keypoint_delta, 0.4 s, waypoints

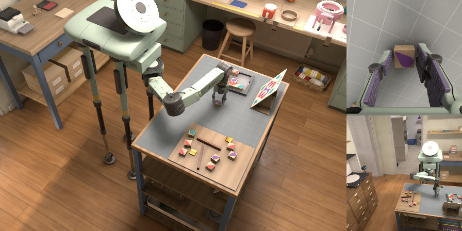R 301 1419 1372, 0 100 0, 100 0 -9, 44. Base. Camera 1455, 2 75 66, 100 -2 0

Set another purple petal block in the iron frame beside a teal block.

R499500500515500499489499501 B500500500
